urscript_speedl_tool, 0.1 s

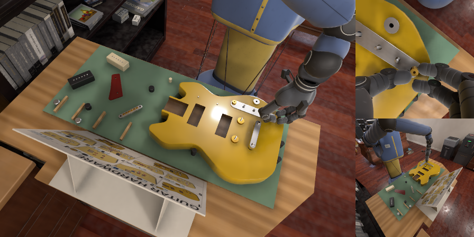R 377 653 416, 0 100 0, 99 0 16, 5, tips 0 -17 159, 15 15 160, -15 6 157. Base. Camera 716, 6 85 52, 100 -8 0

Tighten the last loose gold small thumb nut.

speedl(in_tool([0.002, 0.018, -0.008, 0.05, 0.00, -1.92]), a=5)
rq_move(234)
set_thumb([0.000, -0.020, 0.001])
set_index([0.000, 0.000, 0.000])
set_middle([0.000, 0.017, 0.000])
set_base([0.000, 0.000, 0.00])
